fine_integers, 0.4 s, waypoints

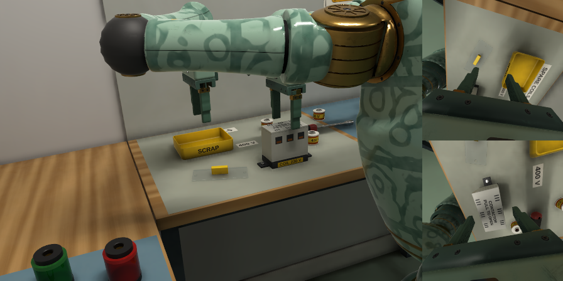R 398 166 912, -1 0 -100, 100 0 -1, 85. L 455 361 945, -1 0 -100, 100 2 -1, 60. Base. Camera -384 592 1220, 89 -26 -37, -32 -95 -8
39841,16565,91193,-22143,-22109,130,8479,45482,36101,94453,-21959,-22385,56,6013,0,0,0

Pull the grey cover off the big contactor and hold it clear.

39713,16842,86692,-22146,-22101,32,8479,45490,36094,94451,-21961,-22385,58,6013,11,13,1
